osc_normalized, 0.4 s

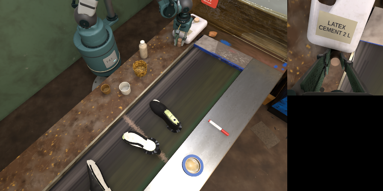R 469 430 39, 0 0 -100, 97 26 0, 36. Camera 954 -373 1040, -34 27 -90, 73 68 -8

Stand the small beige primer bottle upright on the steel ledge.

[0.135, -0.040, 0.249, 0.000, 0.000, 0.000, 0.68]
